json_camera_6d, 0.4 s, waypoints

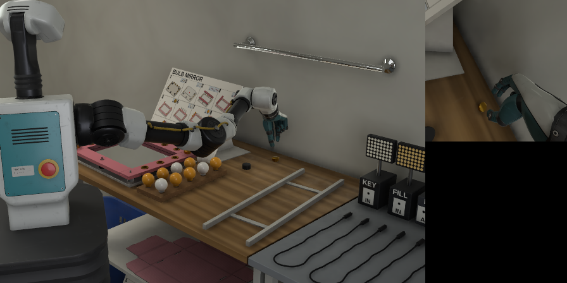R 219 -2 2091, 16 92 35, 29 -38 88, 39, tips 15 20 124, 24 74 125, 6 74 125, -10 40 66, -22 39 59. Base. Camera 779, -1 -94 -34
{"arm": {"position": [0.219, -0.002, 2.091], "rotation": [-0.945, 0.037, 0.325, 0.287, -0.381, 0.879], "gripper": 0.039, "thumb": [0.015, 0.020, 0.124], "index": [0.024, 0.074, 0.125], "middle": [0.006, 0.074, 0.125], "ring": [-0.010, 0.040, 0.066], "little": [-0.022, 0.039, 0.059]}, "base": [0.000, 0.000, 0.000]}

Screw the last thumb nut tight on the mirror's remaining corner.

{"arm": {"position": [0.225, 0.057, 2.110], "rotation": [-0.941, 0.039, 0.335, 0.294, -0.389, 0.873], "gripper": 0.039, "thumb": [0.015, 0.020, 0.124], "index": [0.024, 0.074, 0.125], "middle": [0.006, 0.074, 0.125], "ring": [-0.010, 0.040, 0.066], "little": [-0.022, 0.039, 0.059]}, "base": [0.000, 0.000, 0.000]}
